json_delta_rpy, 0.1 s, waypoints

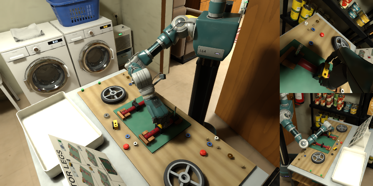R 552 -81 76, 0 0 -100, 43 90 0, 28, tips 13 17 124, 16 74 126, 6 45 62, -10 43 56, -22 42 50. Base. Camera 1060 118 703, -67 -39 -64, -47 88 -5

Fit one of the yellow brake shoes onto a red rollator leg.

{"arm": {"position": {"x": -0.3, "y": 0.1, "z": 16.8}, "grip": 0.38, "thumb": {"thumb_x": 0.5, "thumb_y": -7.5, "thumb_z": 0.0}, "index": {"index_x": -0.2, "index_y": 8.5, "index_z": 0.1}, "middle": {"middle_x": 0.0, "middle_y": -0.5, "middle_z": 4.0}, "ring": {"ring_x": 0.0, "ring_y": -0.5, "ring_z": 2.0}, "little": {"little_x": 0.5, "little_y": -2.0, "little_z": 2.0}}, "base": {"forward": -0.3, "left": -0.6, "turn_left": 0.0}}
